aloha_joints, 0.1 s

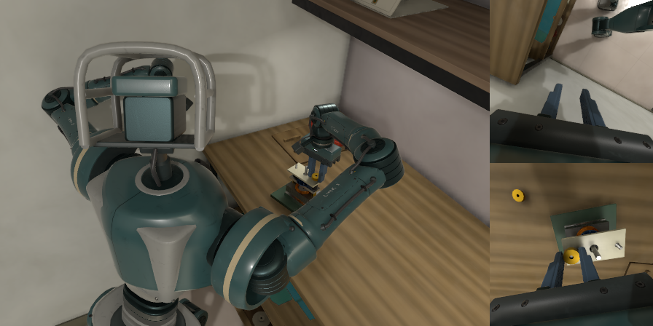R joints 108 16 -116 76 -67 76 60, 530 -75 141, 0 0 -100, 12 99 0, 26. L joints 91 79 -70 126 103 -107 -52, 330 330 222, 0 0 -100, -99 17 0, 32. Torso joints 373. Base. Camera -341 -491 930, 62 49 -62, 62 -78 1
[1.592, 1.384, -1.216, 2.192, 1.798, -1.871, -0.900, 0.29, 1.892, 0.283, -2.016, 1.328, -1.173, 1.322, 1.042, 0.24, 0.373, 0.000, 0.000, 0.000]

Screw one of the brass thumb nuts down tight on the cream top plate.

[1.591, 1.382, -1.217, 2.189, 1.797, -1.871, -0.900, 0.29, 1.912, 0.269, -2.059, 1.322, -1.137, 1.294, 1.507, 0.15, 0.373, 0.000, 0.000, 0.000]
